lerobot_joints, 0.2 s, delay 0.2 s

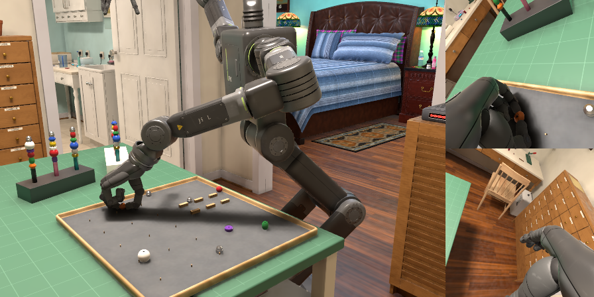R joints 3 129 31 91 120 -77 20, 417 -369 479, 0 0 -100, 100 0 0, 96, tips 15 -12 123, 21 106 124, 4 106 125, -13 107 122, -28 104 102. L joints 77 78 -94 100 78 -33 7, 475 397 5, 0 0 -100, -94 34 0, 4, tips 18 -33 106, 18 -60 107, 7 -44 66, -10 -41 59, -21 -40 53. Torso joints 256. Base. Camera 479 1350 423, -24 -93 -28, -97 26 -1
{"right_j1.pos": 3.3, "right_j2.pos": 128.6, "right_j3.pos": 31.2, "right_j4.pos": 91.2, "right_j5.pos": 120.1, "right_j6.pos": -77.4, "right_j7.pos": 20.4, "right_grip.pos": 100, "right_thumb_x.pos": 14.9, "right_thumb_y.pos": -12.0, "right_thumb_z.pos": 123.1, "right_index_x.pos": 21.1, "right_index_y.pos": 105.6, "right_index_z.pos": 124.2, "right_middle_x.pos": 3.9, "right_middle_y.pos": 106.3, "right_middle_z.pos": 125.3, "right_ring_x.pos": -12.5, "right_ring_y.pos": 106.7, "right_ring_z.pos": 121.6, "right_little_x.pos": -28.2, "right_little_y.pos": 104.4, "right_little_z.pos": 102.2, "left_j1.pos": 76.8, "left_j2.pos": 78.1, "left_j3.pos": -94.1, "left_j4.pos": 100.0, "left_j5.pos": 78.1, "left_j6.pos": -33.0, "left_j7.pos": 6.6, "left_grip.pos": 4, "left_thumb_x.pos": 17.8, "left_thumb_y.pos": -32.7, "left_thumb_z.pos": 106.2, "left_index_x.pos": 18.3, "left_index_y.pos": -60.0, "left_index_z.pos": 107.4, "left_middle_x.pos": 6.8, "left_middle_y.pos": -43.5, "left_middle_z.pos": 65.9, "left_ring_x.pos": -9.5, "left_ring_y.pos": -40.6, "left_ring_z.pos": 58.6, "left_little_x.pos": -21.0, "left_little_y.pos": -40.4, "left_little_z.pos": 53.2, "t1.pos": 256.3, "forward.pos": 0.0, "left.pos": 0.0, "turn_left.pos": 0.0}

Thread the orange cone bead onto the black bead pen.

{"right_j1.pos": 3.2, "right_j2.pos": 128.5, "right_j3.pos": 31.0, "right_j4.pos": 91.6, "right_j5.pos": 119.9, "right_j6.pos": -77.0, "right_j7.pos": 20.6, "right_grip.pos": 100, "right_thumb_x.pos": 14.9, "right_thumb_y.pos": -12.0, "right_thumb_z.pos": 123.1, "right_index_x.pos": 21.1, "right_index_y.pos": 105.6, "right_index_z.pos": 124.3, "right_middle_x.pos": 3.9, "right_middle_y.pos": 106.3, "right_middle_z.pos": 125.3, "right_ring_x.pos": -12.6, "right_ring_y.pos": 106.7, "right_ring_z.pos": 121.6, "right_little_x.pos": -28.2, "right_little_y.pos": 104.3, "right_little_z.pos": 102.2, "left_j1.pos": 81.9, "left_j2.pos": 78.0, "left_j3.pos": -92.6, "left_j4.pos": 106.6, "left_j5.pos": 74.0, "left_j6.pos": -40.7, "left_j7.pos": 14.8, "left_grip.pos": 0, "left_thumb_x.pos": 17.7, "left_thumb_y.pos": -36.0, "left_thumb_z.pos": 104.6, "left_index_x.pos": 19.0, "left_index_y.pos": -55.9, "left_index_z.pos": 105.6, "left_middle_x.pos": 6.8, "left_middle_y.pos": -44.6, "left_middle_z.pos": 62.9, "left_ring_x.pos": -10.5, "left_ring_y.pos": -42.1, "left_ring_z.pos": 55.7, "left_little_x.pos": -21.0, "left_little_y.pos": -41.4, "left_little_z.pos": 51.2, "t1.pos": 259.0, "forward.pos": -0.2, "left.pos": 0.2, "turn_left.pos": 0.0}
